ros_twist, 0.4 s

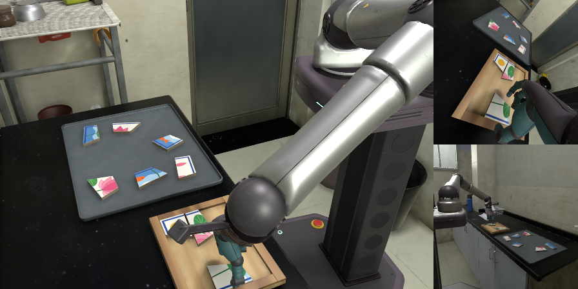R 438 326 46, -1 12 -99, -1 -99 -12, 43, tips 15 7 119, 15 87 119, 6 43 74, -10 39 65, -22 40 58. Base. Camera 577 775 623, -22 -80 -56, -96 27 -1

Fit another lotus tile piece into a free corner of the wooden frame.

twist: {linear: {x: 0.005, y: -0.095, z: 0.082}, angular: {x: 0.16, y: -0.26, z: 0.08}}
gripper: {position: 0.042}
thumb: {thumb_x: 0.000, thumb_y: 0.000, thumb_z: -0.002}
index: {index_x: 0.000, index_y: 0.000, index_z: 0.000}
middle: {middle_x: 0.000, middle_y: 0.000, middle_z: 0.000}
ring: {ring_x: 0.000, ring_y: 0.003, ring_z: 0.003}
little: {little_x: 0.003, little_y: 0.000, little_z: 0.002}
cmd_vel: {linear: {x: 0.000, y: 0.000}, angular: {z: 0.000}}
